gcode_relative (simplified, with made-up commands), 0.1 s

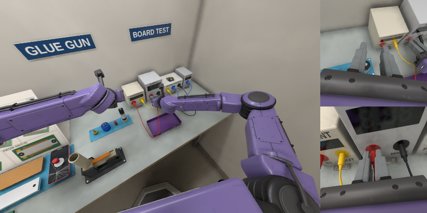R 648 -92 841, 84 29 -47, 32 -95 0, 12. L 551 96 980, 76 -7 -64, -9 -100 0, 30. Base. Head -13 48. Camera 121 -19 1334, 65 -15 -74, -23 -97 0

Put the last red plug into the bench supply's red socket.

T1 G91 G1 X-0.4 Y0.5 Z0.0 A0.0 B0.0 C0.0 S0.0
